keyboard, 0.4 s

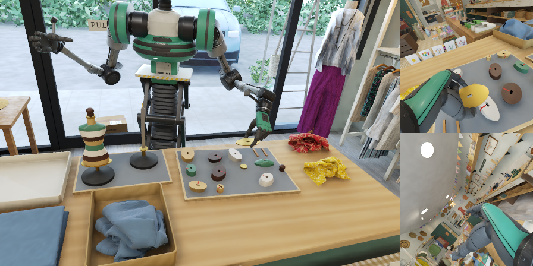R -529 221 1078, 79 -17 -59, -61 -22 -76, 96, tips 15 -12 123, 21 106 124, 4 106 125, -13 107 122, -28 104 102. L 260 591 1040, -39 92 -9, -21 0 98, 36, tips 15 -10 124, 15 -78 125, 6 -45 62, -10 -42 56, -22 -42 51. Base. Camera 697, 3 48 88, 100 -7 0

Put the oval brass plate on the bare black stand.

L> a99 r47 s36 q1 x15
